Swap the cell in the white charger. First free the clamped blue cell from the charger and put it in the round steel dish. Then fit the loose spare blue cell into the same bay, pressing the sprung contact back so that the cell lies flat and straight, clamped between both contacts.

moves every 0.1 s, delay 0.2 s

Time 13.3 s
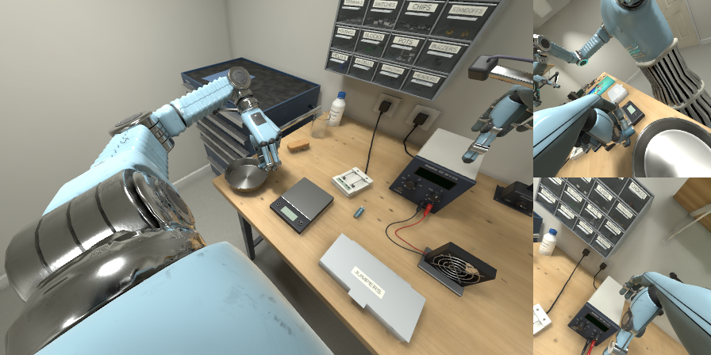C548 R606550324500600500574500568108t516523626i525655627m507655627r489656622l472656603e609534234 L498595356501600499443501582009t516422626i525397627m507396627r490435558l478437551e432556335

L486531501
L495527500
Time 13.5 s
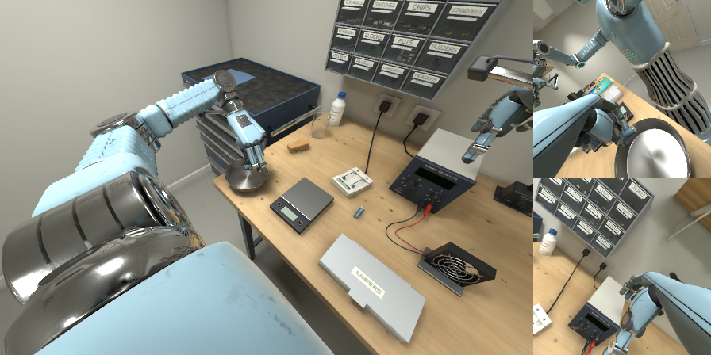C548 R606550324500600500574500568108t516523626i525655627m507655627r489656622l472656603e609534235 L489599356502600498443502582009t516422626i525397627m507396627r490435558l478437551e428556333

L499519500500500501500
L500512499
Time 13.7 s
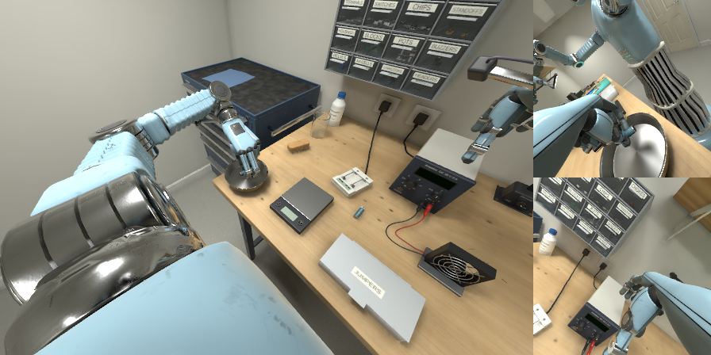C548 R606550324500600500574500568108t516523626i525655627m507655627r489656622l472656603e609534234 L485605356503600497443504582009t516422626i525397627m507396627r490435558l478437551e427559331

hold
L500501500t501493498m499506498
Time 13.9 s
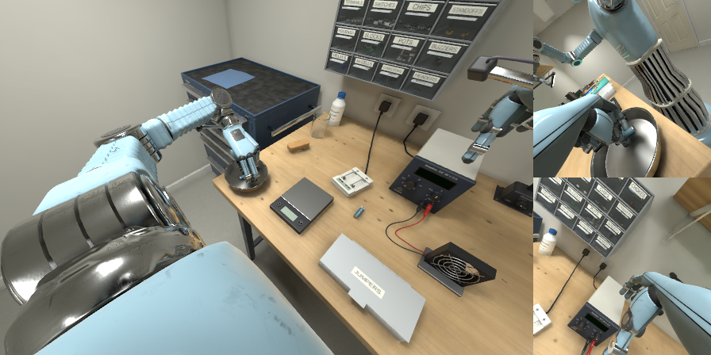C548 R606550324500600500574500568108t516523626i525655627m507655627r489656622l472656603e609534234 L485610356502600497443504582009t516422626i525397627m507396627r490435558l478437551e427561331

hold
hold
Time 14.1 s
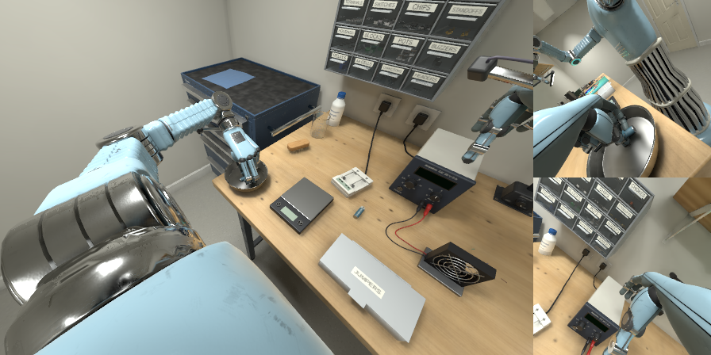C548 R606550324500600500574500568108t516523626i525655627m507655627r489656622l472656603e609534234 L485611356502600497443504582009t516422626i525397627m507396627r490435558l478437551e428562330

Lt501495498i500504499m500504499
L500499500t500498499i500501500m500501500
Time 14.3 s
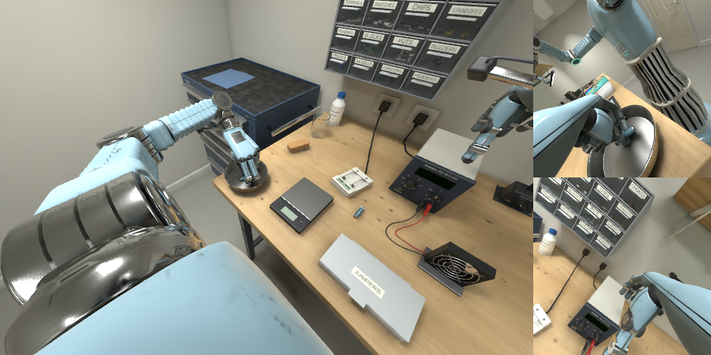C548 R606550324500600500574500568108t516523626i525655627m507655627r489656622l472656603e609534235 L485611356502600497443504582009t516422626i525397627m506397626r490435558l478437551e428562331

Lt500501500i500499500m500499500
L500498499t500504500i500497500m500497500
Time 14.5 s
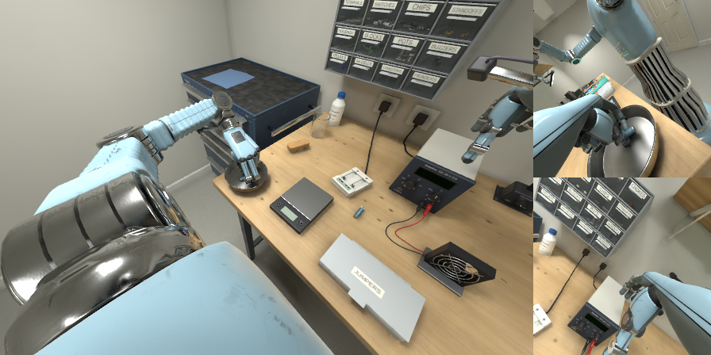C548 R606550324500600500574500568108t516523626i525655627m507655627r489656622l472656603e609534234 L485611356502600497443503582009t516422626i525397627m506397626r490435558l478437551e428562331

L500498499t500504501i500495500m500495500
L500496500t500510499i500492500m500492500r500501506l501502504
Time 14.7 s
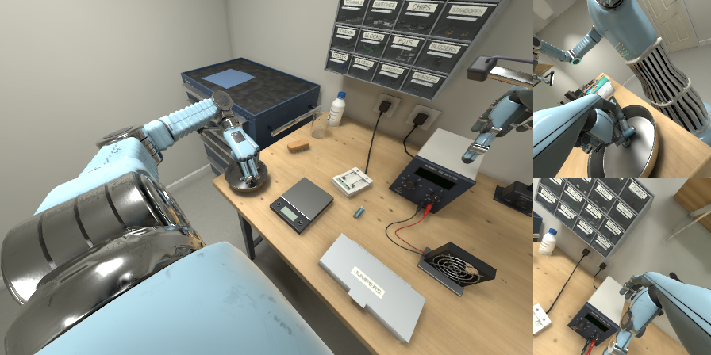C548 R606550324500600500574500568108t516523626i525655627m507655627r489656622l472656603e609534234 L485611356502600497443503582011t516423626i525396627m506396627r490435558l478437551e428562331

L500488500t499510500i500495500m500495500r500501505l502503506
L501479499t500504500r500501509l501500505
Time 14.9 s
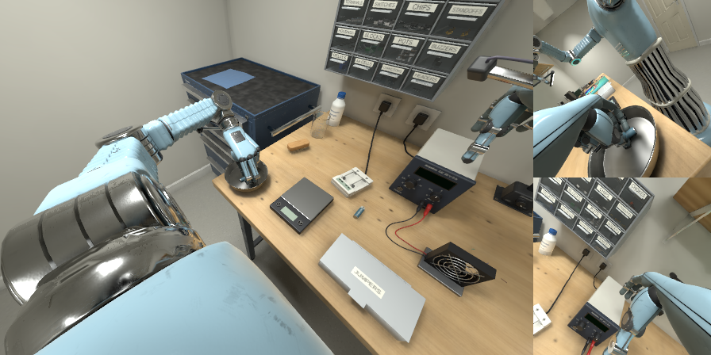C548 R606550324500600500574500568108t516523626i525655627m507655627r489656622l472656603e609534234 L485611356502600497443503582016t516426627i526394627m506393627r490435558l478437551e428562331

L507471497t500503501l501500503
L515468494500499500500t500500501r501499505l500500502e498485504
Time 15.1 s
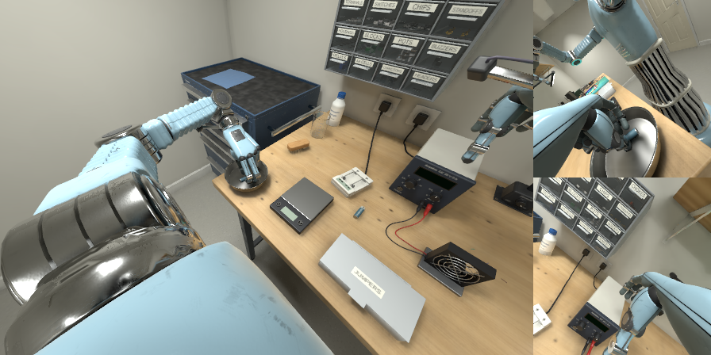C548 R606550324500600500574500568108t516523626i525655627m507655627r489656622l472656603e609534234 L485609356502600497443504582027t516432626i525389627m506388627r490437562l479440555e427561331

L529475489501499499500t500503499m500500501r500500503l501500502
L541486485501498498500t501498498r500500503l501500502
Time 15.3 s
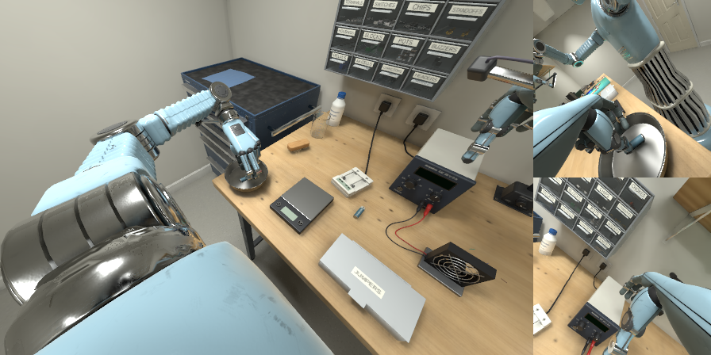C548 R606550324500600500574500568108t516523626i525655627m507655627r489656622l472656603e609534234 L486603356502600497443503582030t516435628i526389627m506388627r490437567l479439557e427558331

L547495483l501500502
L549499482500498498500r500500502l501500502
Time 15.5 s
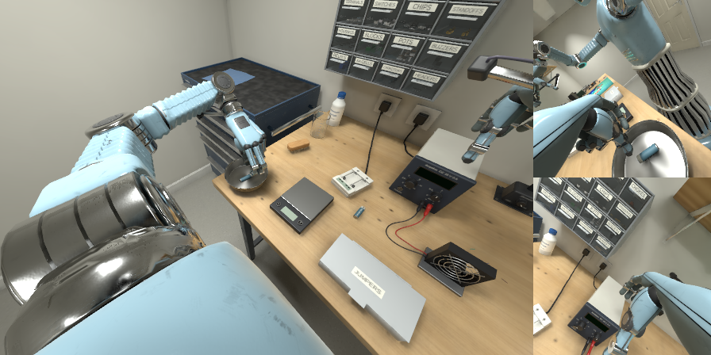C548 R606550324500600500574500568108t516523626i525655627m507655627r489656622l472656603e609534235 L492597354502600498442503581031t516436628i526389627m506388627r491437569l479440559e427555332

L550501482501497497500l501500502
L550501482501497497500l501500502
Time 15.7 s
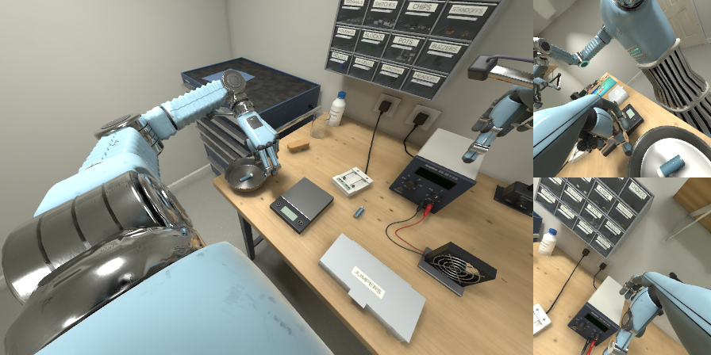C548 R606550323500600500574500567108t516523626i525655627m507655627r489656622l472656603e609534235 L502595350503600499441503581030t516435627i526389627m506388628r491437570l479440560e430557334

L550500482501497497500
L550501482502497497500e524510507
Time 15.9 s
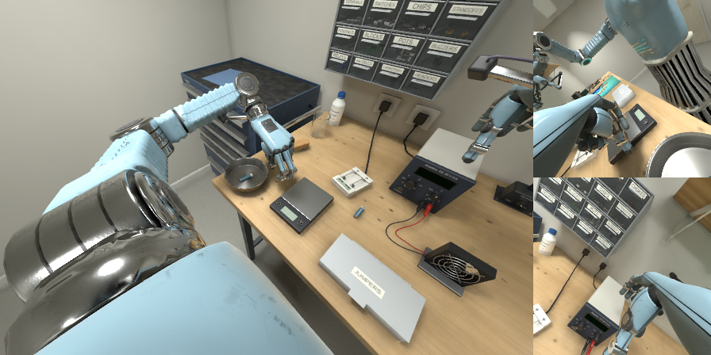C548 R606550323500600500574500567108t516523626i525655627m507655627r489656622l472656603e608534234 L513595346504600500440503580029t517434627i526389627m506388628r491437571l479440561e434560335

L550501482502497497500
L550501482501497497500
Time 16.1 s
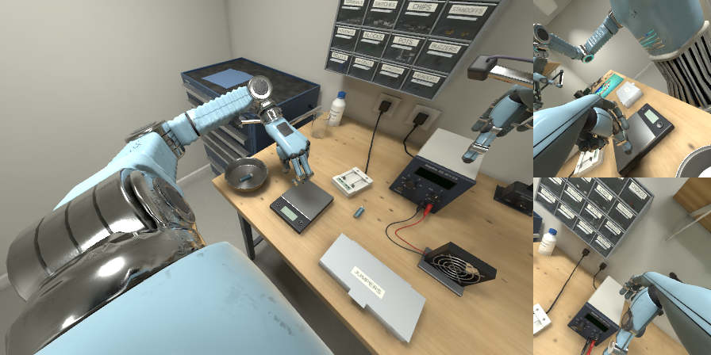C548 R606550324500600500574500568108t516523626i525655627m507655627r489656622l472656603e608534235 L524595342505600500438503578029t517434627i526389627m506388628r491437572l480440562e440563337

L550501482501497497500
L550501482502497497500
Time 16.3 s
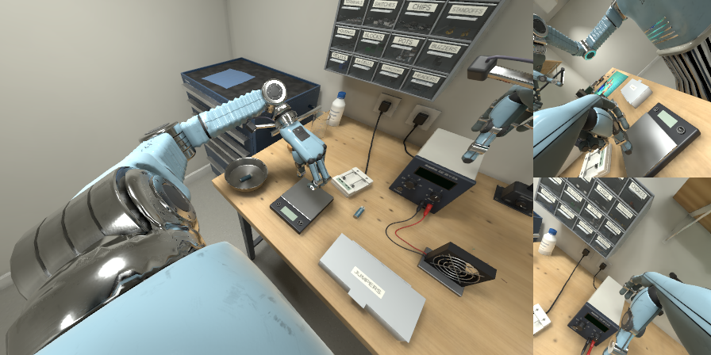C548 R606550324500600500574500568108t516523626i525655627m507655627r489656622l472656603e608534235 L534596339507600502437503577029t517434627i526389627m506388628r491437572l480440562e446565339

L550501482
L549502482501498498500
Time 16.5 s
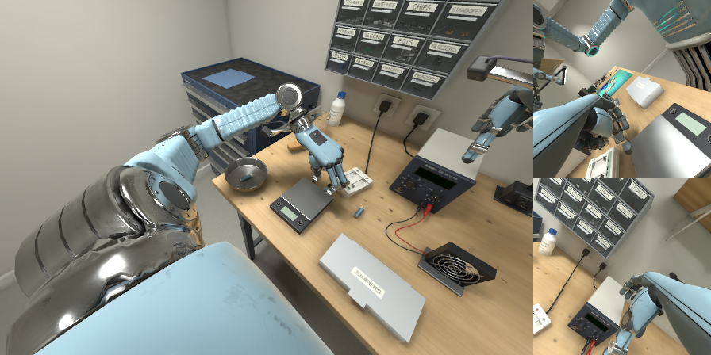C548 R606550324500600500574500568108t516523626i525655627m507655627r489656622l472656603e608534234 L545596335508600503435503576029t517434627i526389627m506388628r491437572l480440562e453568340

L544504484501498498500
L536507486502498498500
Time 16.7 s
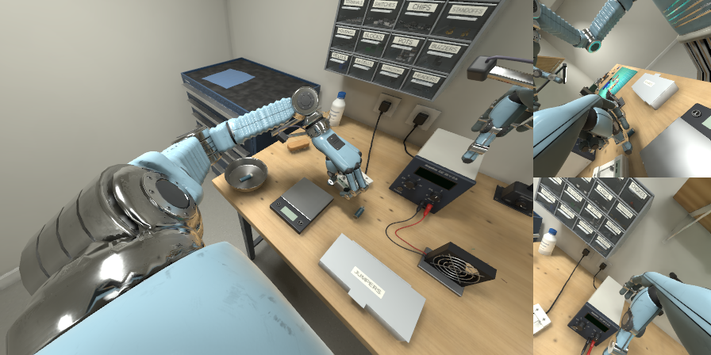C548 R606550324500600500574500568108t516523626i525655627m507655627r489656622l472656603e609534235 L556596331509600504434503575029t517434627i526389627m506388628r491437572l480440562e462569341

L527508490
L519509493
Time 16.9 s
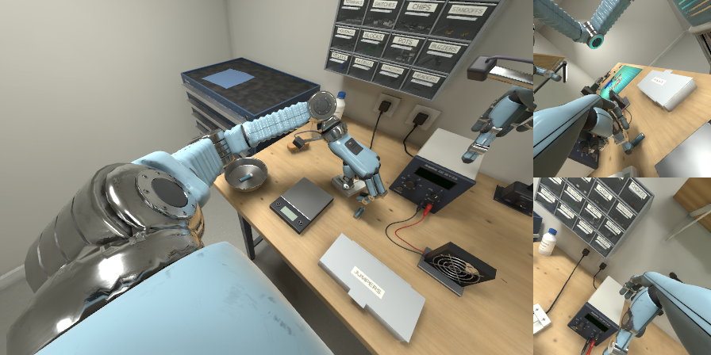C548 R606550324500600500574500567108t516523626i525655627m507655627r489656622l472656603e608534235 L565597327510599505433503574029t517434627i526389627m506388628r491437572l480440562e469571341

L511506496
hold
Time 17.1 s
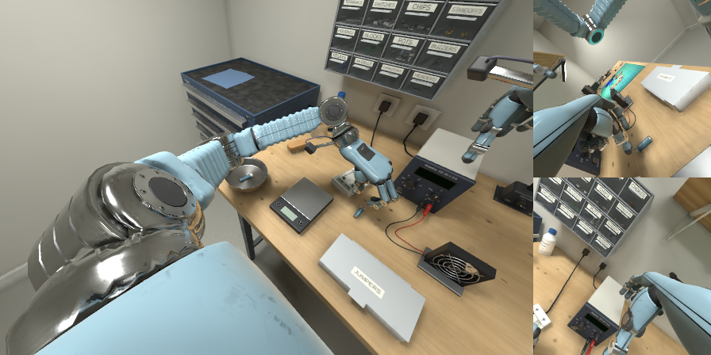C548 R606550324500600500574500568108t516523626i525655627m507655627r489656622l472656603e608534235 L572598325510599506432503574029t517434627i526389627m506388628r491437572l480440562e474572340

hold
L499500500
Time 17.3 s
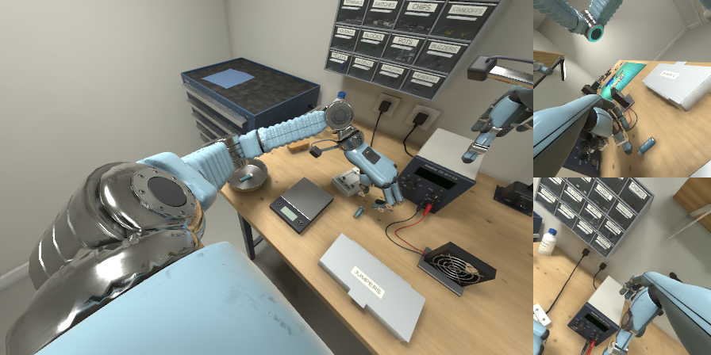C548 R606550324500600500574500568108t516523626i525655627m507655627r489656622l472656603e608534235 L574600324511599506432503574029t517434627i526389627m506388628r491437572l480440562e476573340

L500501500
L500508499
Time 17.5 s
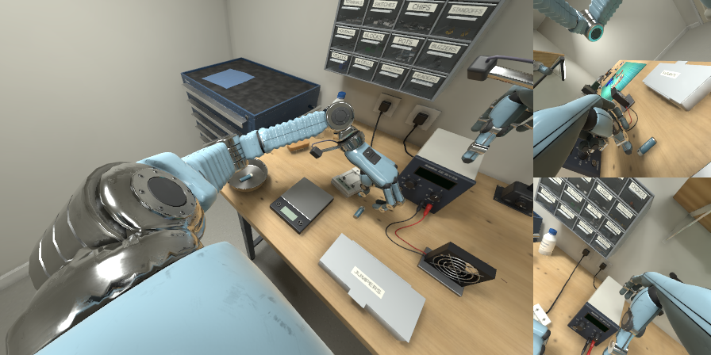C548 R606550324500600500574500568108t516523626i525655627m507655627r489656622l472656603e608534235 L574600324511599506432503574029t517434627i526389627m506388628r491437572l480440562e477573340

L501516498
L501522498500501500500
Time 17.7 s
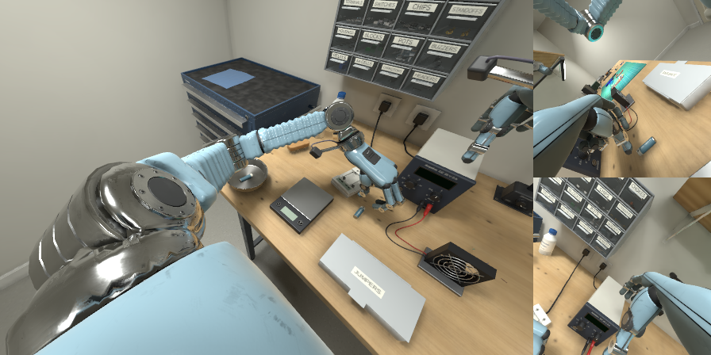C548 R606550324500600500574500568108t516523626i525655627m507655627r489656622l472656603e608534235 L574600324511599506432503574029t517434627i526389627m506388628r491437572l480440562e476573339

L501524499
L500521499500501500500
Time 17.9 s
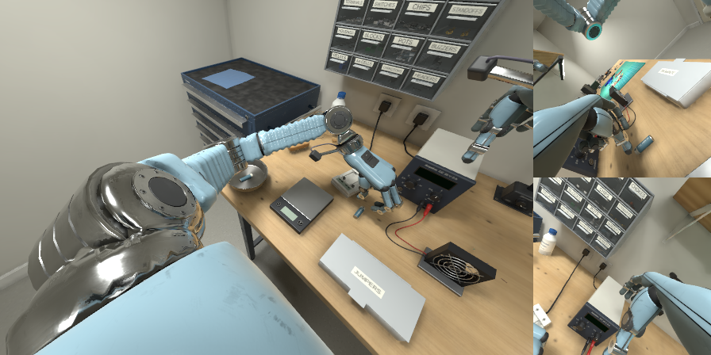C548 R606550324500600500574500568108t516523626i525655627m507655627r489656622l472656603e608534235 L575604324511599506432503574029t517434627i526389627m506388628r491437572l480440562e476575339

L500517499
L500512500
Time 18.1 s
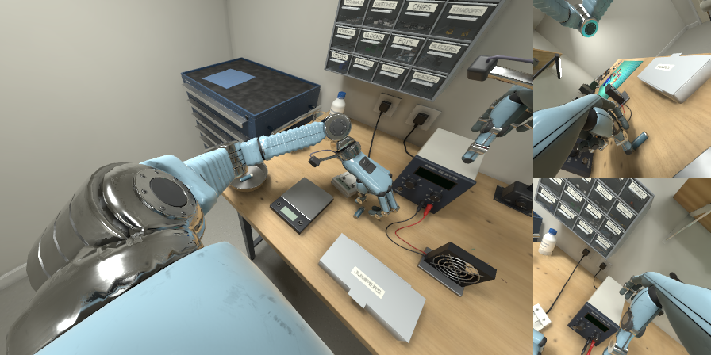C548 R606550324500600500574500568108t516523626i525655627m507655627r489656622l472656603e608534234 L575609324511599506433503574029t517434627i526389627m506388628r491437572l480440562e477577337

L500508500
hold
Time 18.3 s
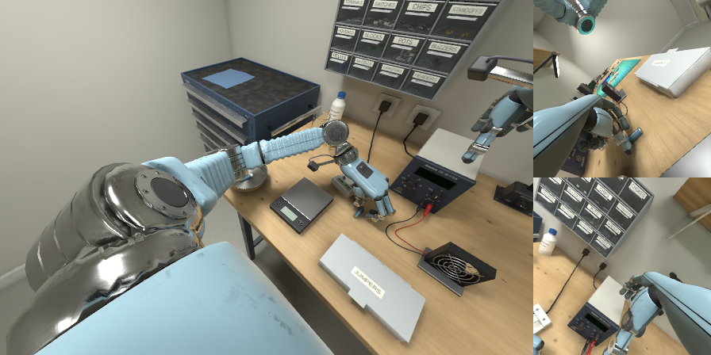C548 R606550324500600500574500568108t516523626i525655627m507655627r489656622l472656603e608534234 L575613323511599506433503575029t517434627i526389627m506388628r491437572l480440562e477578336

hold
hold
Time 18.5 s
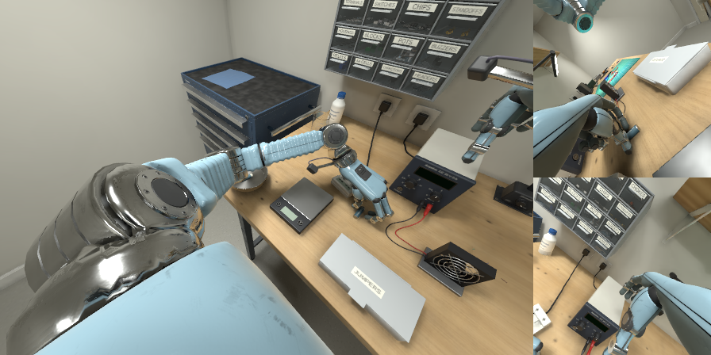C548 R606550324500600500574500568108t516523626i525655627m507655627r489656622l472656603e608534234 L575615324511599506433503574029t517434627i525389627m506388628r491437572l480440562e477579336

Lt499496502i500505501m500505500
Lt500495501
Lt500494499i500505500m500505500
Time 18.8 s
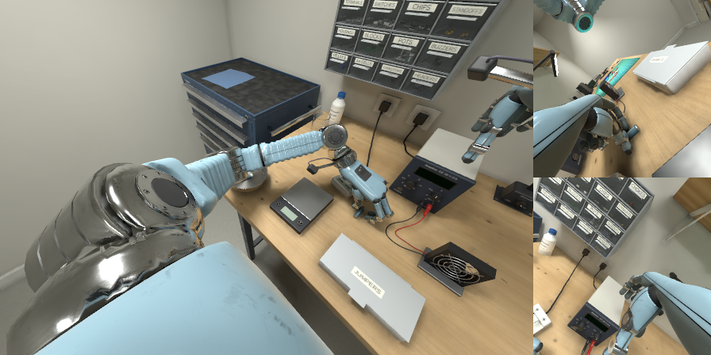C548 R606550324500600500574500568108t516523626i525655627m507655627r489656622l472656603e608534234 L575615324511599506433503574029t517434627i525389627m506388628r491437572l480440562e477579336

Lt500495498i500505500m500505500
Li500505500m500505500
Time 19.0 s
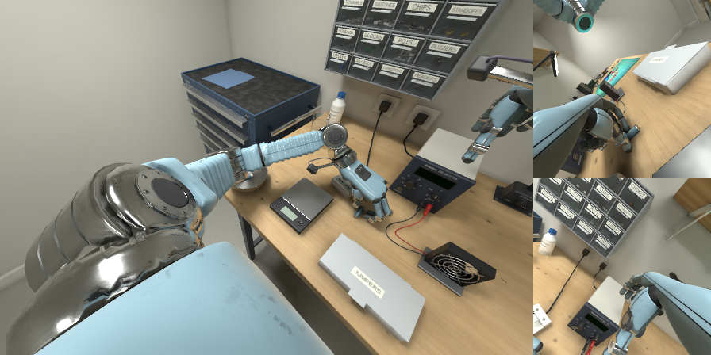C548 R606550324500600500574500568108t516523626i525655627m507655627r489656622l472656603e609534235 L575615324511599506433503574021t516430628i525393628m506393628r491437572l480440562e477579336

Li500505500m500505499
Li500505500m500505500
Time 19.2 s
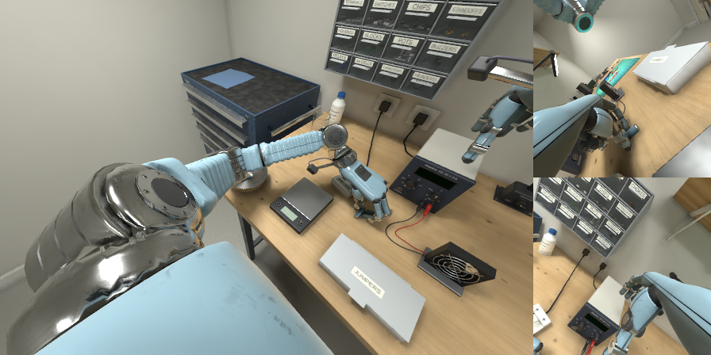C548 R606550324500600500574500568108t516523626i525655627m507655627r489656622l472656603e608534235 L575615323511599506433503574015t516427627i526395627m506396628r491437572l480440562e477579336

Lt500503501i500501500m501500500
Lt500500501i499501499m500501499r500500498l500500499
